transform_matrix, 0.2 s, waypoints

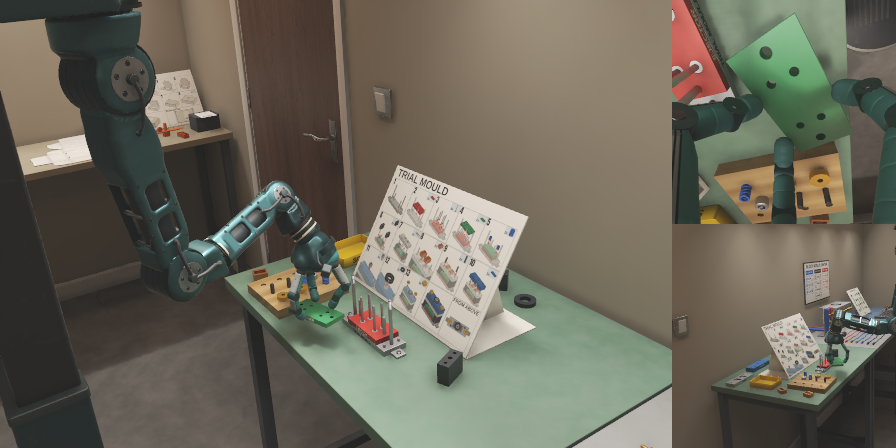R 423 48 74, 0 0 -100, -69 73 0, 55, tips 0 -28 149, 44 25 152, -24 14 150. Base. Camera -147 -954 746, 49 78 -39, 83 -55 -7
matrix: -0.727 -0.687 0.002 0.423 -0.687 0.727 0.003 0.048 -0.003 0.000 -1.000 0.074; gripper: 0.055; thumb: 0.000 -0.028 0.149; index: 0.044 0.025 0.152; middle: -0.024 0.014 0.150
base: 0.000 0.000 0.000

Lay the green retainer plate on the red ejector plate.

matrix: -0.759 -0.651 0.015 0.439 -0.651 0.759 0.005 0.036 -0.014 -0.006 -1.000 0.111; gripper: 0.040; thumb: 0.000 -0.022 0.147; index: 0.012 0.006 0.142; middle: -0.009 0.005 0.143
